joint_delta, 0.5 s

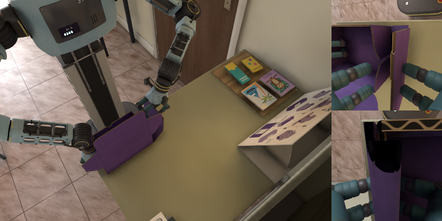R joints 71 45 -113 101 67 -58 -25, 399 -189 -14, 0 1 -100, -1 100 1, 3, tips 19 -10 107, 19 9 106, -19 9 106, -19 -10 107. L joints 33 45 -58 111 69 -66 -38, 394 67 81, 2 -51 -86, -1 86 -51, 38, tips 19 27 112, 19 -27 112, -19 -27 112, -19 27 112. Torso joints 771. Base. Camera 901 -170 938, -47 29 -83, 59 81 -5

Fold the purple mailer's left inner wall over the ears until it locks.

R495489498487500499501497t500508494i500487489m500487489r500513489 L549372457463434462591501t500500500i500499500m500500500r500500500 B500500500
